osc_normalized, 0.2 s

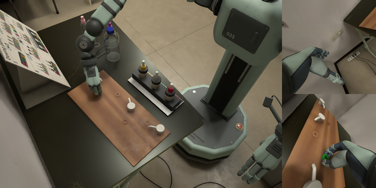R 581 -324 23, 0 -1 -100, 50 86 -1, 15, tips 13 26 105, 20 53 106, 5 54 105, -9 34 53. L 486 281 216, 0 0 -100, -100 0 0, 81, tips 13 10 103, 18 -89 104, 3 -89 105, -11 -90 102. Base. Camera 845 209 827, -39 -40 -83, -73 69 1

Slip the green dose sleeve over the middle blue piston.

[-0.036, 0.032, 0.084, 0.000, 0.002, -0.021, 0.99, 0.000, 0.000, 0.000, 0.000, 0.000, 0.000, 0.000, -0.006, -0.002, 0.000, 0.000, -0.008, 0.000, 0.000, 0.000, 0.000, 0.000, 0.000, -1.00, 0.000, 0.000, 0.000, 0.000, 0.000, 0.000, 0.000, 0.000, 0.000, 0.000, 0.000, 0.000, 0.000, 0.000, 0.000]
